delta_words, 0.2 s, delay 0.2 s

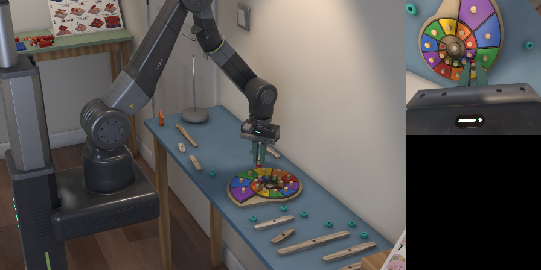R 162 896 1664, -1 100 0, -90 -1 43, 11. Base. Camera 981, -1 44 90, 100 2 0

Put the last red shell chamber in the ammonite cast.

R right 52 down 21 near 59 tipnear 1 cw 10 close 11 B500500500
